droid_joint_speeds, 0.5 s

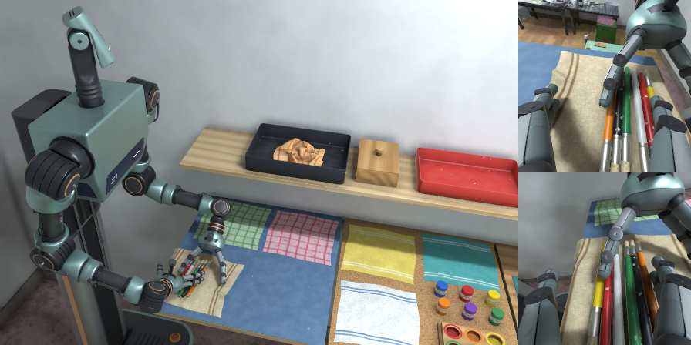R joints -23 -6 99 57 -86 -10, 263 0 811, -3 89 -46, 100 0 -6, 126, tips 0 -75 146, 12 74 147, -12 74 147. L joints -11 -6 93 50 -88 -3, 337 10 807, -4 -83 -56, -100 0 7, 126, tips 0 75 146, 12 -74 147, -12 -74 146. Torso joints 781. Base. Camera 759 -1010 1975, -19 80 -56, 97 24 2

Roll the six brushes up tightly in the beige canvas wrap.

[-0.02, 0.00, 0.00, 0.02, 0.01, -0.02, 0.00, 0.000, 0.000, 0.000, 0.000, 0.000, 0.000, 0.000, 0.000, 0.000, 0.00, 0.00, 0.00, 0.00, 0.00, 0.00, 0.00, 0.000, 0.000, 0.000, 0.000, 0.000, 0.000, 0.000, 0.000, 0.000, 0.000, 0.000, 0.000, 0.000]
